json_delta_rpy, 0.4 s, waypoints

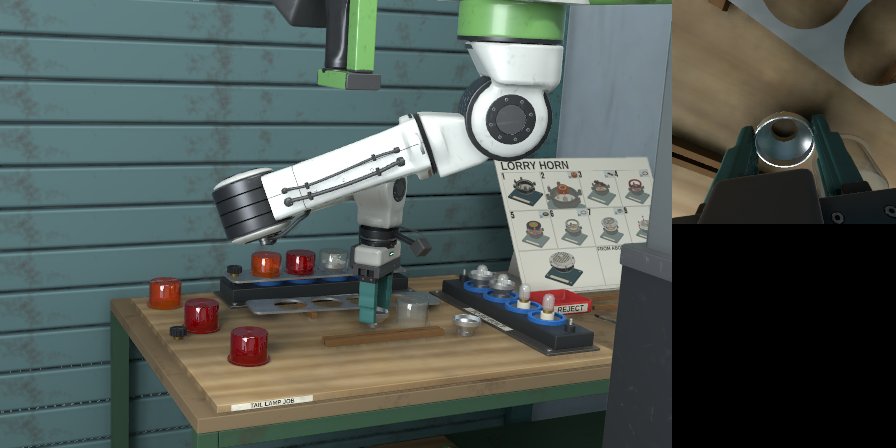R 668 4 38, 0 0 -100, 64 -77 0, 49. Base. Camera -745 737 511, 89 -41 -20, -41 -91 5

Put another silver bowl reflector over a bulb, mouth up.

{"arm": {"position": {"x": -0.1, "y": -3.5, "z": 50.8}, "rotation": {"roll": 0.4, "pitch": 0.1, "yaw": -0.5}, "grip": 0.47}, "base": {"forward": 0.2, "left": 0.1, "turn_left": 0.0}}
